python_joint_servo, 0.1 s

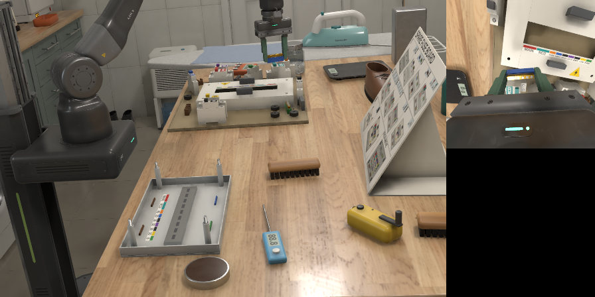R joints -38 52 55 0 73 111, 606 342 987, 0 0 -100, -96 -28 0, 53. Torso joints 481. Base. Camera 652 -1546 1460, -12 92 -38, 99 9 -10
arm.servo_j([-0.660, 0.908, 0.960, 0.000, 1.270, 1.942])
arm.gripper.move(0.053)
torso.move(0.481)
base.move(0.000, 0.000, 0.000)

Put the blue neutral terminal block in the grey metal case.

arm.servo_j([-0.598, 0.826, 1.098, 0.000, 1.215, 1.785])
arm.gripper.move(0.043)
